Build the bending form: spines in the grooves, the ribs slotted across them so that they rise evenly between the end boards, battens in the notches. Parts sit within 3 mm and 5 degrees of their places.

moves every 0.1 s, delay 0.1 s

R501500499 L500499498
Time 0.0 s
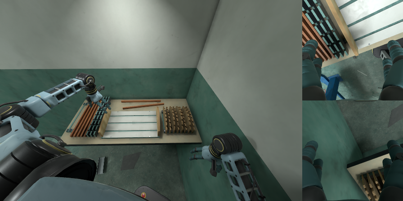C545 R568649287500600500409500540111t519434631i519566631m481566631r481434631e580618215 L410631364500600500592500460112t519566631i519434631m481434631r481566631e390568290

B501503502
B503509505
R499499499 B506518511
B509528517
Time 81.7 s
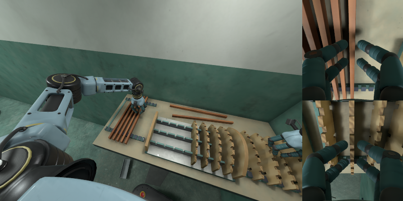C545 R643622291500600500596500472014t519485631i519515631m481515631r481485631e623554218 L477640364500600500596500472015t519515631i519484631m481484631r481516631e421557319

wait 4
R498507500
R498514500
R498520500500501500500
R499520499t500504500i500495500m500496500r500504500
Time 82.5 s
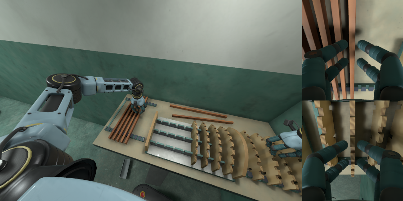C545 R643625292500600500596500472014t519485631i519515631m481515631r481485631e623555219 L477640364500600500596500472015t519515631i519484631m481484631r481516631e421557319

R499515499
R499510499500500500500t500504500i500495500m500496500
R499504499t500505500i500495500m500495500r500504500
R499500499t500499500i500499500r500504500
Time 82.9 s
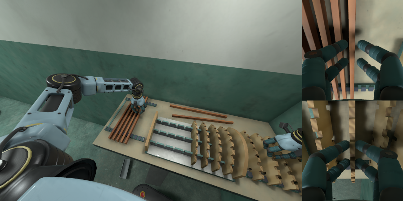C545 R643629292500600500596500472007t519488631i519512631m481512631r481488631e622557219 L477640364500600500596500472015t519515631i519484631m481484631r481516631e421557319

Rt500504498i500493497m500493497r500506498
R499498499t500513493i500479489m500480489r500519490
R500492499t500521488i500469480m500470480r500530480
R499484499t500522488i500467478m500468479r500532478
R499470499
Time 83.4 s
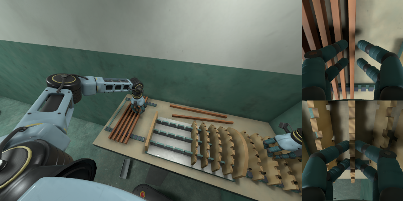C545 R643629292500600500596500472002t519490630i519509630m481509630r481490630e622556219 L477640364500600500596500472015t519515631i519484631m481484631r481516631e421557319

R497458499e500486498
R493445501e500482498
R486437502m500469479e500481500
R477434505e499482502
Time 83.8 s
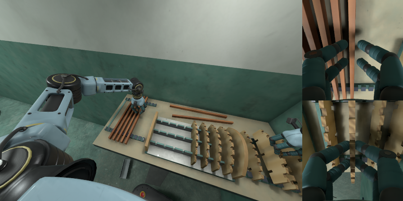C545 R642618292500600500596500472002t519491630i519509630m481509630r481491630e623553218 L477640364500600500596500472015t519515631i519484631m481484631r481516631e421558319

R467437507e498481505
R455444509
R446452512
R439461514
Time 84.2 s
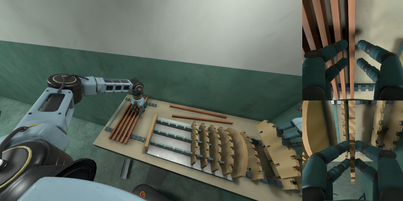C545 R631596294500600500596500472002t519491630i519509630m481509630r481491630e622546218 L477641364500600500596500472015t519515631i519484631m481484631r481516631e421558319

R434470515499500500500
R431478515
R428485516e490487529
R427490516
